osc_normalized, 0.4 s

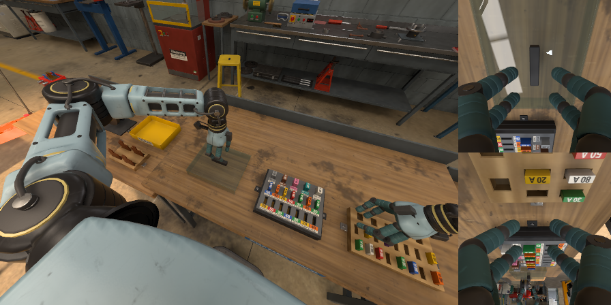R 420 -272 93, -3 46 -89, -100 -6 0, 34, tips 18 -25 131, 19 25 131, -19 24 131, -19 -24 131. L 424 240 113, 0 0 -100, 100 6 0, 38, tips 19 27 131, 19 -27 131, -19 -27 131, -19 27 131. Base. Camera 119 35 586, 54 29 -79, 47 -88 0

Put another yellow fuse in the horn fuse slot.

[-0.003, -0.103, -0.099, 0.000, 0.000, 0.000, 0.39, 0.000, 0.000, 0.000, 0.000, 0.000, 0.000, 0.000, 0.000, 0.000, 0.000, 0.000, 0.000, 0.001, -0.002, 0.000, 0.000, 0.000, 0.000, 0.32, 0.000, 0.000, 0.000, 0.000, 0.000, 0.000, 0.000, 0.000, 0.000, 0.000, 0.000, 0.000, 0.000, 0.000, 0.000]
